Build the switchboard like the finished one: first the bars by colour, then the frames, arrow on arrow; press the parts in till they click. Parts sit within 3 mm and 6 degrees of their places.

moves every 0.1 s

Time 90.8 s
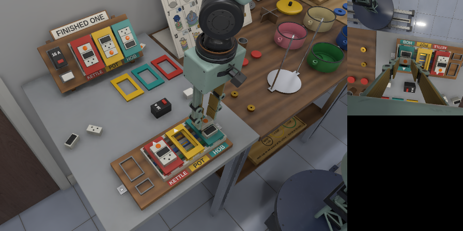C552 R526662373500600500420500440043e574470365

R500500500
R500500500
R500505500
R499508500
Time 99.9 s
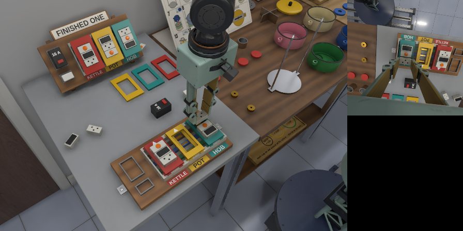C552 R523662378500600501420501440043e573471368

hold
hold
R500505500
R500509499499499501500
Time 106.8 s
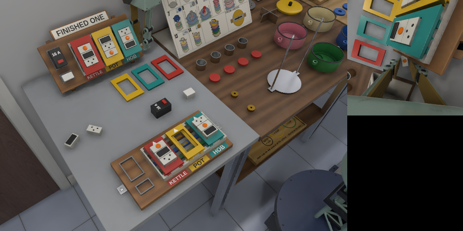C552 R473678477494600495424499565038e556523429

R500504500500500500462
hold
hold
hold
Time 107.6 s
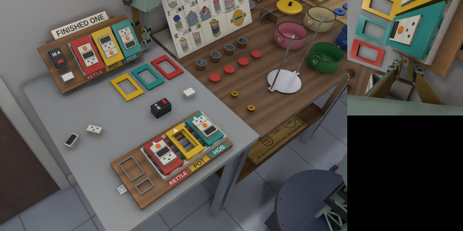C552 R473678477494600495424499565021e556523429

R506484500
R508475501
R510467500
R509455496
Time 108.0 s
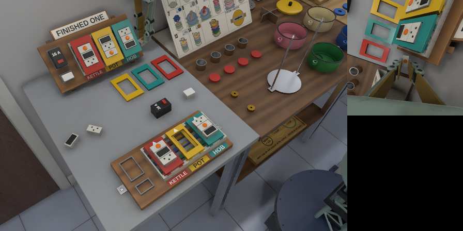C552 R477667477493600495424498565021e560515427

R506444489
R508442476499501498500
R512450465499502498500
R516460454499503498500
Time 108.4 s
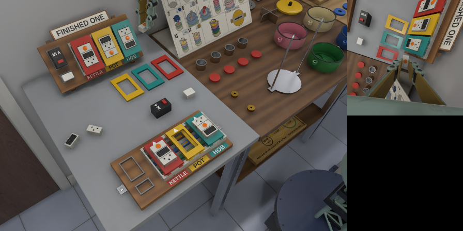C552 R480647468493600495425498566021e568497419

R518469446499503498500
R519480441499503498500
R520488438499503498500
R521495437498503498500
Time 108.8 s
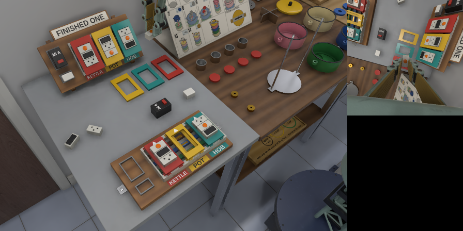C552 R489637441493600497429497570021e576480403

R522500437498503498500
R522503438498503499500
R521506438498503499500
R521510438497504498500
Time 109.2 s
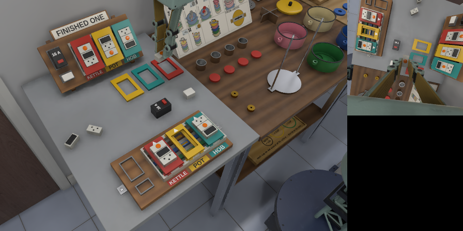C552 R497638419493600497431497573021e580471389

R521513438498504498500
R520516438498503499500
R521516439498503499500
R521519440498503499500
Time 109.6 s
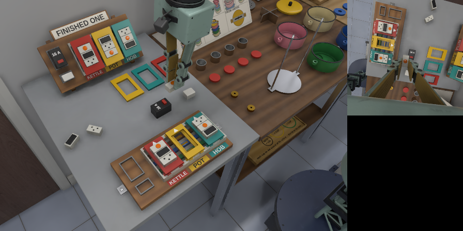C552 R506645391493600497436498577021e581467376

R520522441498503499500
R519525442498503499500
R519527444498503499500
R517528450
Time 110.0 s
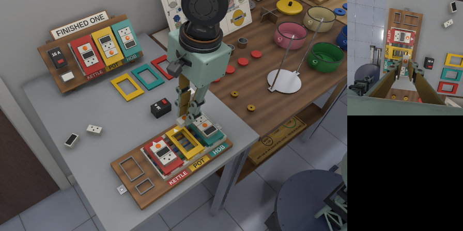C552 R514656367494600497439498579021e577467363

R514529459498501500500
R509526475
R505519488
R501510496
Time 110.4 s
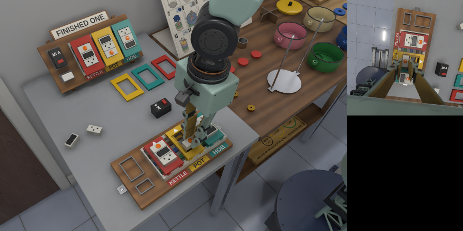C552 R517664358493600496439499580021e571472357

hold
hold
hold
R500502500
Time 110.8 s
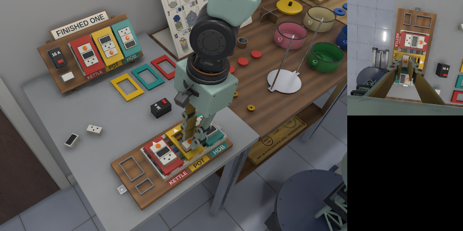C552 R517665357494600495440500580021e570473357

R500503500500501500500
R499503500
R499502499
R499502499
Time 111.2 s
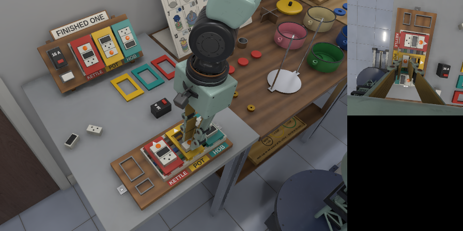C552 R517666357494600495440500580021e569474357

R499502499
hold
R499501499
R499502500
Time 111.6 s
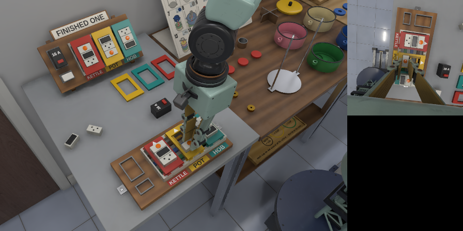C552 R517667357494600495440500580021e568474357

R500504500
hold
hold
R500502500
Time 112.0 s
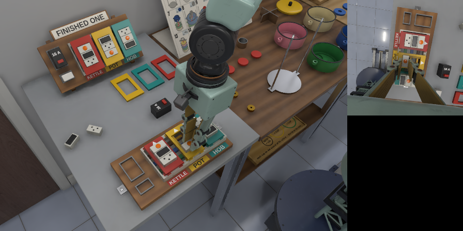C552 R517667357493600495440500580021e568474357

hold
R500502500
R500505500
R500509500
R500513500
R500516500
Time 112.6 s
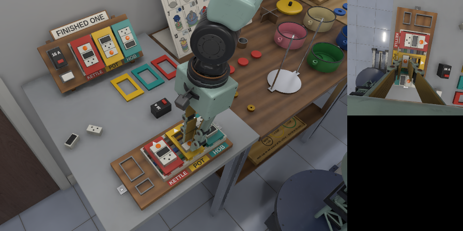C552 R517668357493600495440500580021e568474357

R499516500
R499515500
R499510500
R500505500
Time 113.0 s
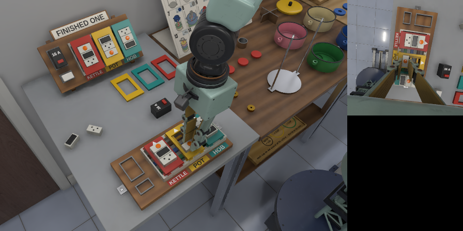C552 R517668357493600495440500580021e568475357

R499503500
hold
hold
R500500500
hold
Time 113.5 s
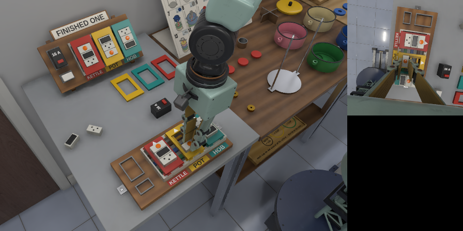C552 R517668357493600495440500580021e568475357

hold
hold
R500500500500500500510
R500500500500500500509
hold
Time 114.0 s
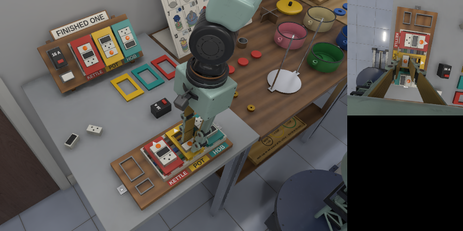C552 R517668357494600495440500580030e568474357

hold
R500498500
R500493500
R497485501500499500500
R489478503500497500500
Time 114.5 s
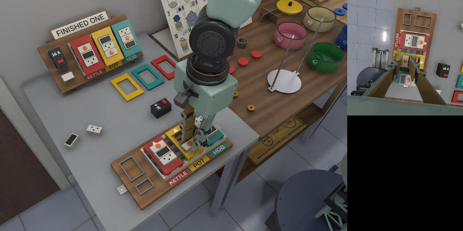C552 R517665357493600495440500580031e570473357

R476478506501494499500
R459487510501490498500
R446497514501486498526
R441504516501484499500
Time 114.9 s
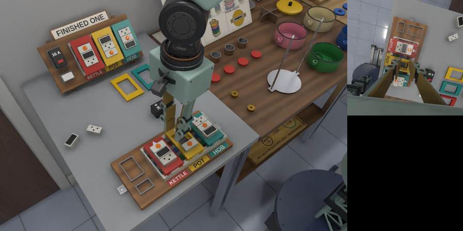C552 R502658361496600496430501571031e568474359

R441505516502484500500
R441507515502484501500
R441509515502484501500
R442510515502484501500
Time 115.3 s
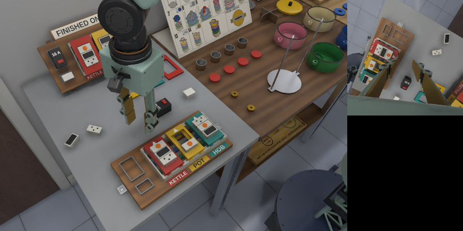C552 R478661368500600497415502553057e555488362

R442512515502485502500
R442514515502485502500
R445516514502486502500
R451518512502488503500
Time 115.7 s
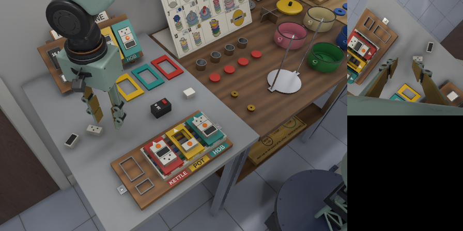C552 R454665374502600499406503533057e542506364

R462518510502492503500
R477516506501496503500
R489513503
R497507501
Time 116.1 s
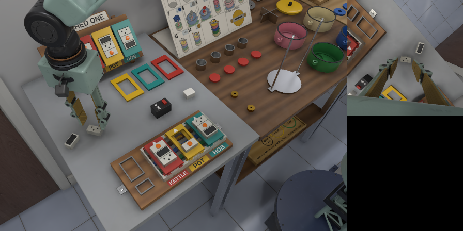C552 R443672377502600500403502526057e536517366

hold
hold
hold
R500507500
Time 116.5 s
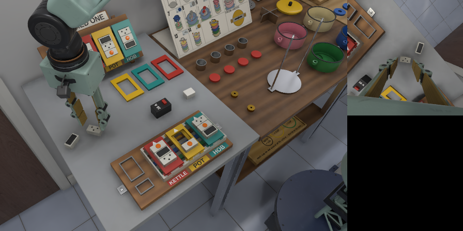C552 R443672377500600500403500526057e536516366

R500514500500500501500
R500517500
R500512500
R500507500
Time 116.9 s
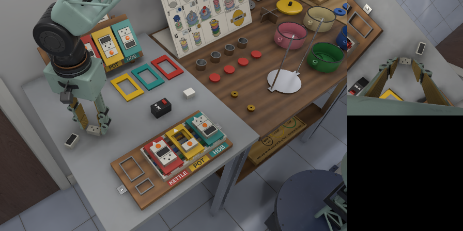C552 R443678377499600500403500526057e535519366

R500503500500499500460
R501500500500499500460
R500500500500500500460
R500500500500501500460
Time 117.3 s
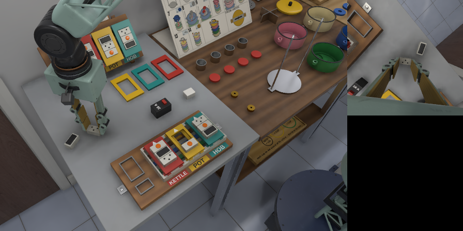C552 R443678377500600500403500525043e534520366

R500500500500500500490
R500500500500500500490
R500499500500500500490
R502491499
R507481498500498500500
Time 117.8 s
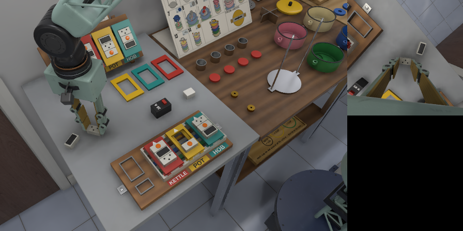C552 R443678377500600500403500525043e535519366

R523472495500492500500
R538471492500485500500
R550473489500481499500
R554479488500479498500
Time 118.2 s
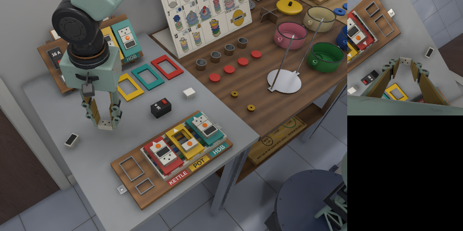C552 R457666374497600500400497507043e545501364

R556485488500478497500
R557487488500477496500
R557489488500477496500
R557491487500477496500
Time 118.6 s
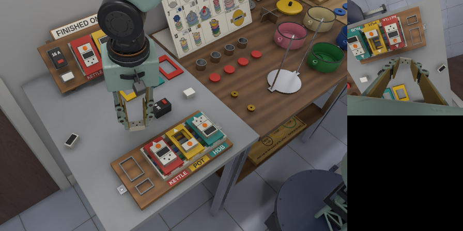C552 R481660369497600500403497474043e558485361

R557494487500478497500
R556497488500479497500
R550501489500481497500
R542505491500485497500
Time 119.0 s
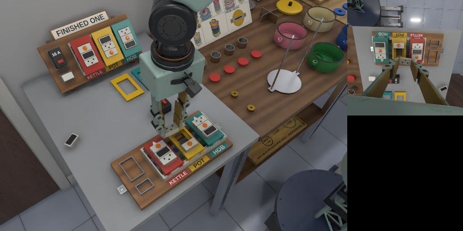C552 R503659364497600501416498446043e568474358

R527509494500491497500
R513511497
R504508499
hold
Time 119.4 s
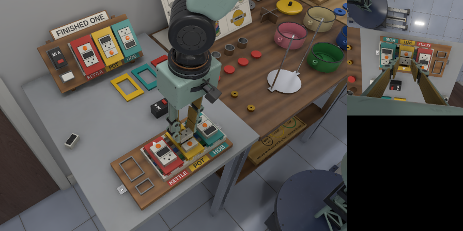C552 R511662362500600500420500440043e568474357

hold
R500505500
R500509500499500500500
R500510500
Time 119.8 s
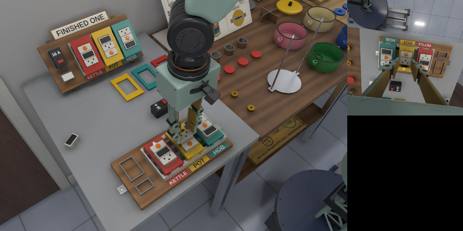C552 R511664362500600500420500440043e567476357

R500506500
R500504500
R500503500
hold
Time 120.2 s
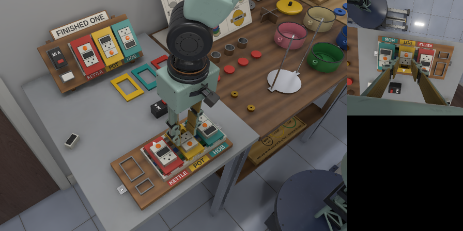C552 R511666362500600499420500440043e565477357

R499501499
hold
R499501499
R500502500
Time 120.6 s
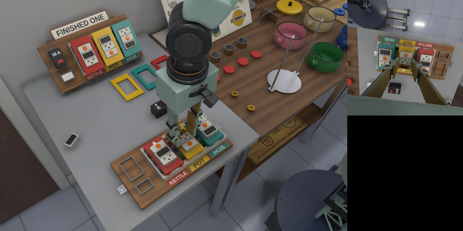C552 R511667362501600500420500440043e565477357

R500504500
hold
R500501500
hold
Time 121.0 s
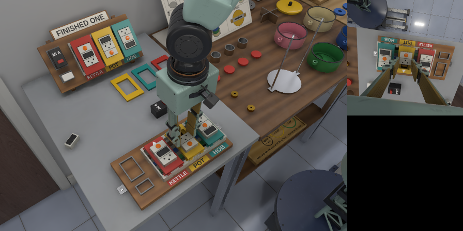C552 R511667362500600500420500440043e564478357

hold
R500505500
R500509500
R500513500
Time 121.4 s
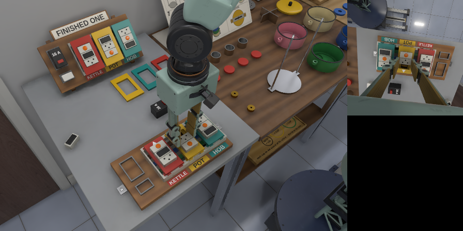C552 R511667362500600499420500440043e564478358

R500516500
R500517500
R500515500
R500510500
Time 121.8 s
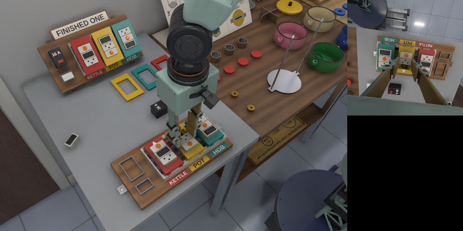C552 R511668362500600499420500440043e564478358

R500504500
R500503500
hold
hold
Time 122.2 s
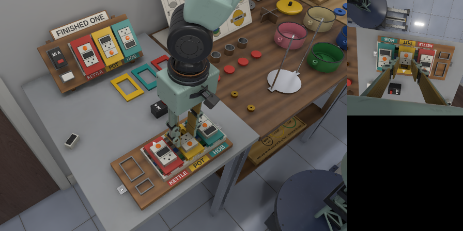C552 R511668362500600499420500440043e564478358

R500500500
hold
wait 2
R500500500500500500510
R500500500500500500509
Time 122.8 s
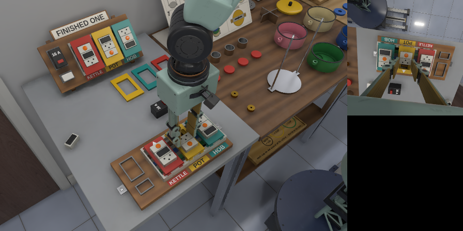C552 R511668362500600500420500440043e564478357

hold
hold
R500498500
R500491500
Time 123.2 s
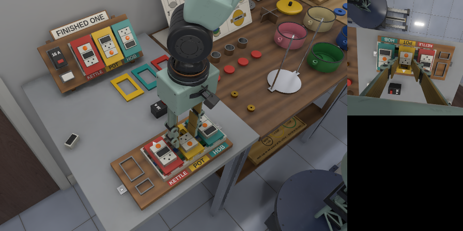C552 R511667362500600499420500440052e565478357

R495484500500499500500
R484478501500497500500
R468479502500495500504
R451487502500492500500
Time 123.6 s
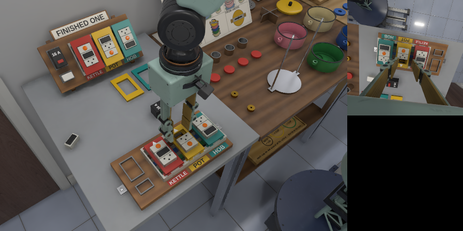C552 R505659362500600500422499437052e567475357

R440498502500489500500
R435505503500488500500
R435506503500488501500
R434507503500488502500
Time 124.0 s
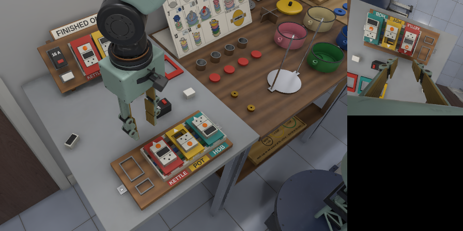C552 R479659364502600499434501425056e556487358

R435509502500488502500
R435511502500488503500
R435512502500489503500
R435513502500489503500
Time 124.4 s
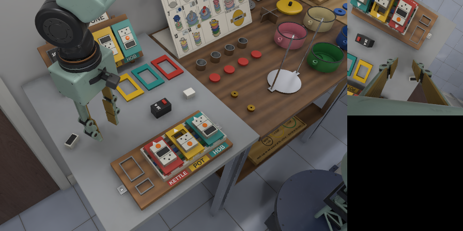C552 R452662365503600499447501415056e542505358

R437516502500489503500
R444518502501491504500
R455518502501493504500
R472517501
